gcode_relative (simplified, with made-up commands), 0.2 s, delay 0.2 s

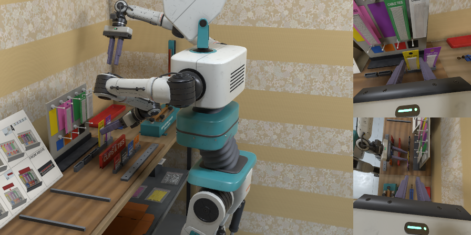R 598 -206 1166, -2 41 -91, 100 3 0, 26. L 527 -18 908, 86 12 -50, 14 -99 0, 48. Base. Camera -508 1488 1623, 39 -85 -34, -91 -42 1

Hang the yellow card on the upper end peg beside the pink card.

T2 G91 G1 X-0.5 Y0.0 Z-0.1 A0.0 B0.0 C0.0 S45.3
